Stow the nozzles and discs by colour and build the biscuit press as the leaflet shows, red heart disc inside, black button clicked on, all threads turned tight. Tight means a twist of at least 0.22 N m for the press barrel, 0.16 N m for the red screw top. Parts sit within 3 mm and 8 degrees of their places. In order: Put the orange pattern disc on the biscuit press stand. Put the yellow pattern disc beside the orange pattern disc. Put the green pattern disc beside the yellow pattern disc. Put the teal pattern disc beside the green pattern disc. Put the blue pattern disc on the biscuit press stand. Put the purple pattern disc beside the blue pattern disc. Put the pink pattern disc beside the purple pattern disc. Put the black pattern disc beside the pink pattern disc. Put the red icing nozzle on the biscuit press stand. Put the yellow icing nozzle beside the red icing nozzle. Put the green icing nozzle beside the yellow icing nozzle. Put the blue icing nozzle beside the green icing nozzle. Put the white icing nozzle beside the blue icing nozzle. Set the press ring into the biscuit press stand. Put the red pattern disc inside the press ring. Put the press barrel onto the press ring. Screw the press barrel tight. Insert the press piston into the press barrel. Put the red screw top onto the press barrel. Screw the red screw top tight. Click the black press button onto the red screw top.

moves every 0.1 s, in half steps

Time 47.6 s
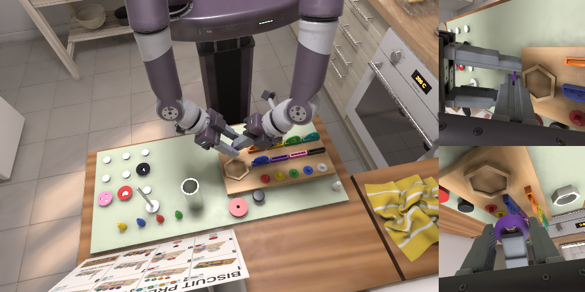C558 R502662349567573492511500599046e461555378 L502661349436576508576564495002e543557380

hold
hold
R499496502 L503498503497502500500
R485488503502500504500 L509494502494510498500
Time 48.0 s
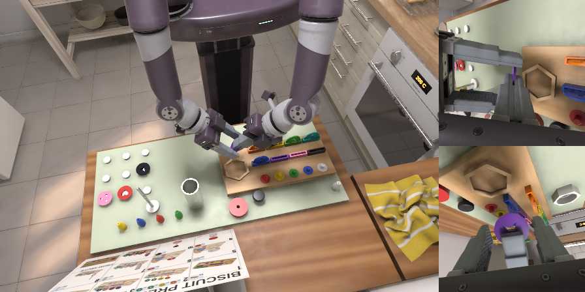C558 R502661349568573492511500599058e461554378 L502661349436577508576564493002e543557380

R465480501501500508500 L516490503490518494500
R430484490501500517500 L533490505482534487500
R396494477502498523500 L547496506474548481500
R377504468502498525500 L556504506471554478500
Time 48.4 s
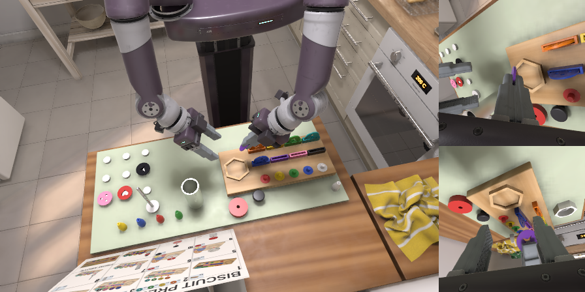C558 R485659345558581493510501599058e455549378 L510660349447584511576553462002e544554381

R371512466502498528500 L559510505470558477500
R371514463504500530500e448498474 L561514505470558477500e499494504
R371516463504500530500e473498482 L561516505470558477500e500488503
R371520466501498530500 L560518504468558475500
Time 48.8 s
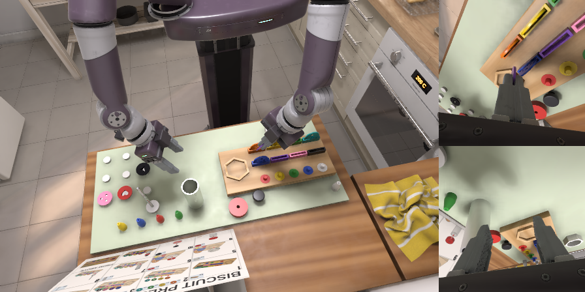C558 R460662338543590496510500600058e443549374 L522663350463592511560532427002e546551382

R371522466502498528500 L557520504468558475500
R371526466504500530500 L556522503470556477500
R371528466502500531500 L551522502471552478500
R371530466501500530500 L537522503479536485500
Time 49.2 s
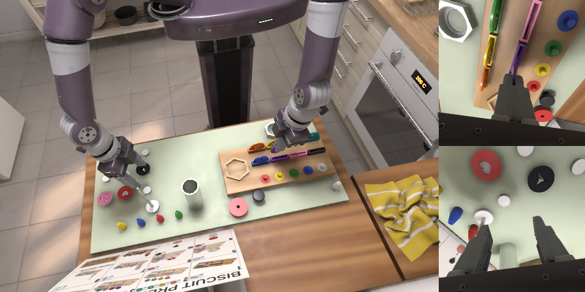C558 R429669330522598499508500600058e433556371 L534668350483598499524504403002e546550384

R374530466501500530500 L523522504489520491500
R378530467501498530500 L511514502
R386530470501498527500 L504504501
R420530479500500521500
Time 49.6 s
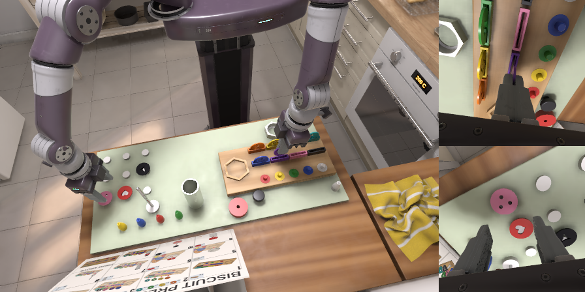C558 R403676323504600500507500600058e425568368 L536671349485599497519500402002e547552383

R458528490
R484516497499500507500
R496504502
hold
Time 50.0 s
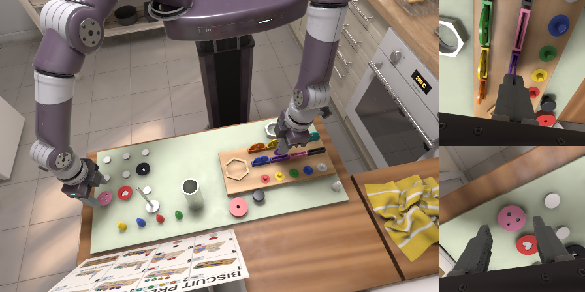C558 R400679322500600500507500600058e423574367 L536671350485599498519500402002e547552383

hold
R502510501 L500508503
R502522501 L500518503
R500534503 L502524501
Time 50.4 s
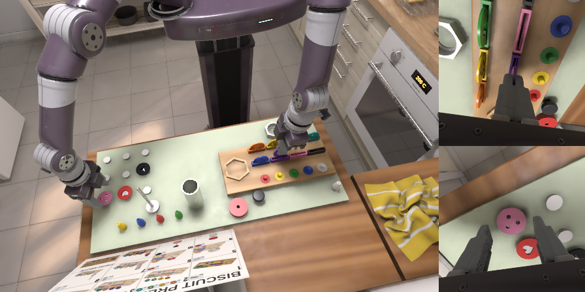C558 R400682322500600500507500600058e423576367 L536674350485599498519501402002e546554383

R500540503e494532492 L502526501
R503534503e497530495 L502524504e498516496
R503520503 L502520504
R502506504 L502512504
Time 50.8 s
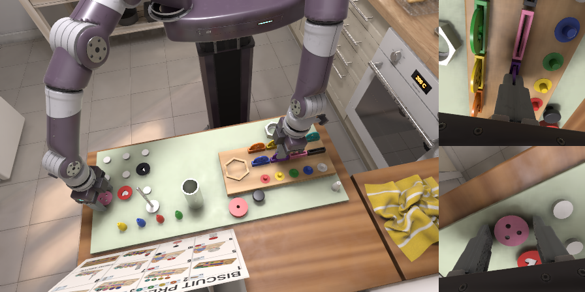C558 R400689322500600500507500600058e423583366 L536678350485599498519500402002e546558381

R502500504498500499484 L503506503500498500520
hold
L500502503500500500500
hold
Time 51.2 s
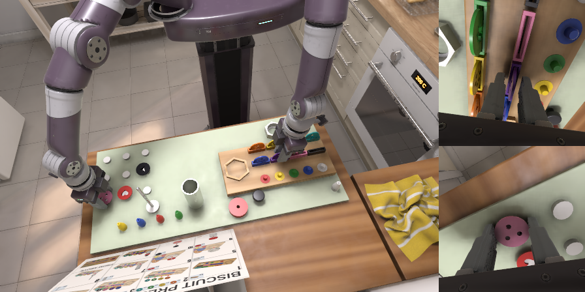C558 R400689322501600500507500600045e423583366 L536679350485599498519501402022e546559381

R503494503 L502494501
R509480505500500497500 L503478503
R522464508499500492500 L502460504
R558456518497502482500 L495448503503496503500
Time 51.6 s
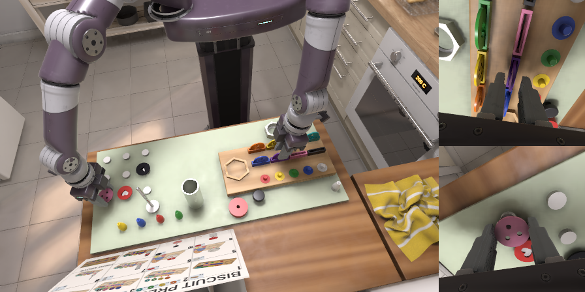C558 R404685323505600499508500600045e423579367 L536674350485599498520501402022e546555382

R596454530497502473500 L487444502506490505500
R619452536498500469500 L479450503515474510500
R628454538499500467500 L472458502524456518500
R631456538499500465500 L466466503529446522500
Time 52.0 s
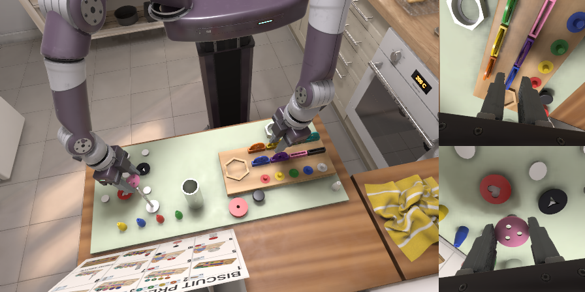C558 R429675330526596497509501600045e429564368 L530663350476597505542516411022e546549384

R632458539499500465500 L462470502530442523500
R632460539499500465500 L457470500530442523500
R632462539499502465500 L456470499530444523500
R634464541496502465500 L456470499530444523500
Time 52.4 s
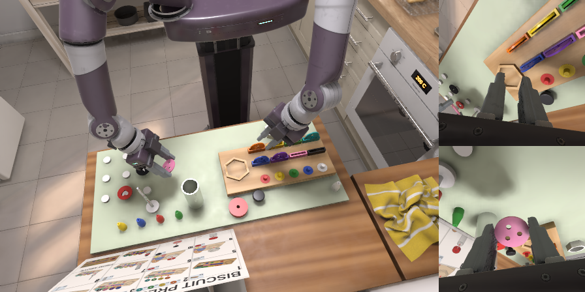C558 R453668337546589495510500600045e437556371 L522658349459591512568538437022e548549383

R634466541496500465500 L457472498530444523500
R634470541499500465500 L456474496529444525500
R634474541499500465500 L459476496527446523500
R631478538497500466500 L469486497521458518500
